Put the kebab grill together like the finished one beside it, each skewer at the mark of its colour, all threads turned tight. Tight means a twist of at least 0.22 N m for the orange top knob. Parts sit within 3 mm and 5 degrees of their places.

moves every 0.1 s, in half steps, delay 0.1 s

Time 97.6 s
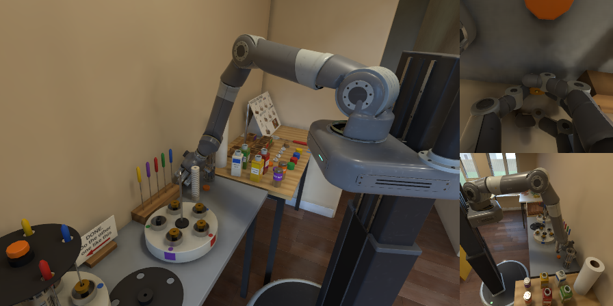C526 R448664507450585518467500406026t500476677i530488658m500525679r470479640e515514473

Rm500486496
Rm500485496r500500501
hold
Rm500485495
R498502499m500486495
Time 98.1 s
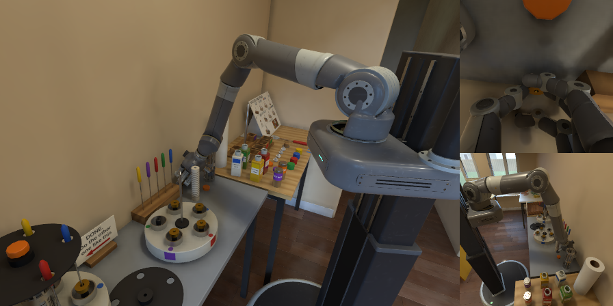C526 R448664507450585518467500406024t500475677i530488658m500523678r470478641e515514473

R498484499
R500460500m500487495
R500426500m500488495
R500398500m500489496
R500382500m500501501
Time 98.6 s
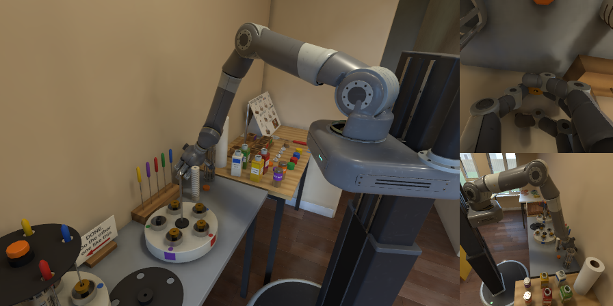C526 R448649507450585517467500406024t500474678i530488658m500522678r470478641e518501472

R500378500m500502501
R500376497m500502501
R499376492498502499500m500498500
R497376480498508499500m500494498
R497382466500512500500m500490496
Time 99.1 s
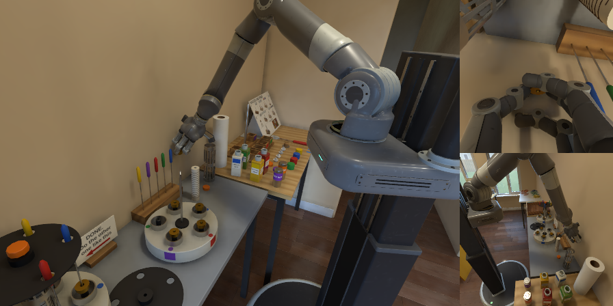C526 R448615505451585519464500407026t500478677i530488658m500527680r470478641e531475467

R495398448500516500500
R495416438500520500500
R494442439500522497500m500495499
R496466443500522497500m500493499
R495478448501520498500m500491499
